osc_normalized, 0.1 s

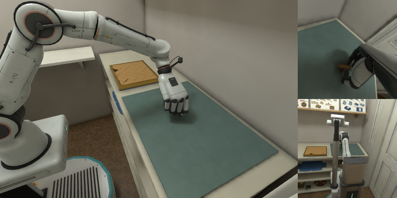R 707 -80 864, 0 0 -100, 7 -100 0, 13, tips 24 43 155, 25 91 156, 9 62 105, -14 57 94, -30 56 85. Base. Camera 398 -493 1326, 31 73 -61, 92 -39 0

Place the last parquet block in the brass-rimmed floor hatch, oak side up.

[0.000, 0.001, -0.003, 0.000, 0.000, 0.000, 0.81, 0.000, 0.000, 0.000, 0.000, 0.000, 0.000, 0.000, 0.000, 0.000, 0.000, 0.000, 0.000, 0.000, 0.000, 0.000, 0.000, 0.000, 0.000]
